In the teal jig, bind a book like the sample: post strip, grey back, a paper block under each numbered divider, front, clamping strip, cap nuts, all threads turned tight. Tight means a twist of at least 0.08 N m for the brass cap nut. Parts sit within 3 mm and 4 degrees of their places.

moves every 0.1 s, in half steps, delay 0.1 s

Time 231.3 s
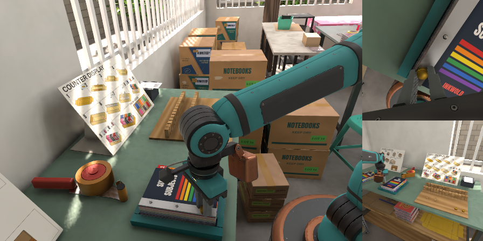C531 R508624348501600500452500588019

hold
hold
R502498501499502502510
hold
hold
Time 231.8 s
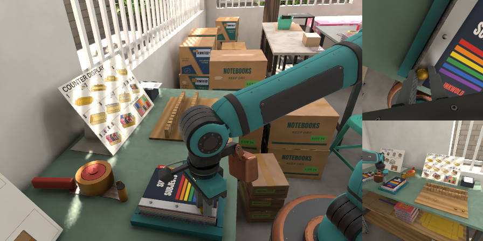C531 R508624348500600500453500588029

R502496501500500500500
R502488501
R502474501
R503458506500498500500
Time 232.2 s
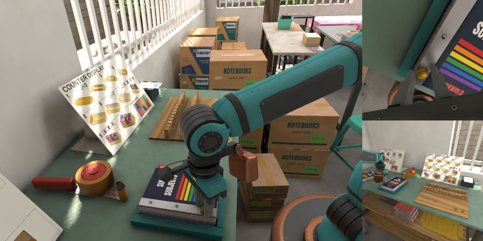C531 R508623348500600500453500588029

R506444519500494500500
R512444541500486500505
R517450564500478500500
R524466592500468500500
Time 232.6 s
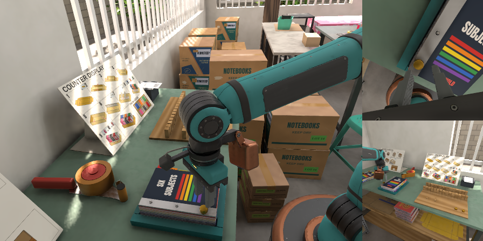C531 R509616351500600500449500586034

R529484614500460500500
R533498633500456500500
R535508642500452500500
R538512646502450501500
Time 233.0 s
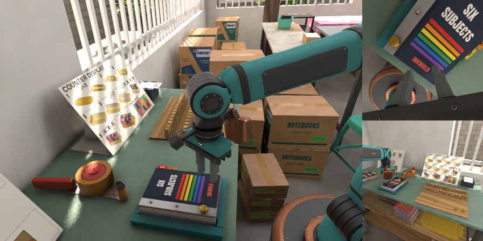C531 R512613368500600499433501574034

R539514647501450501500
R538514648503450500500
R538514647503450500500
R536512647503450501500
